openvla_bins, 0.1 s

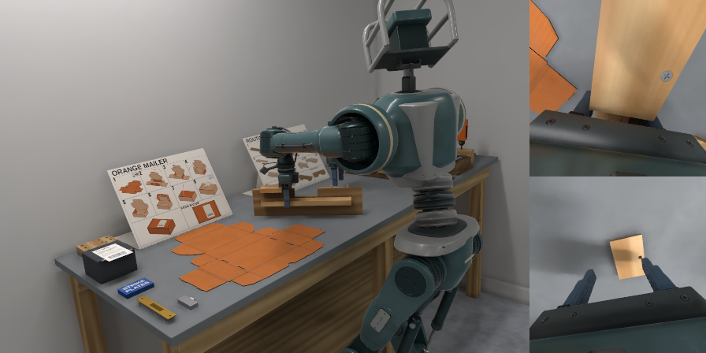R 325 16 1982, 9 96 25, -44 27 -86, 80. L 92 97 1724, 9 96 25, 19 -26 94, 58. Base. Camera 590, -8 -97 -25

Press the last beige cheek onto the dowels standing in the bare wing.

128 128 128 128 128 128 185 128 128 128 128 128 128 42 128 128 128
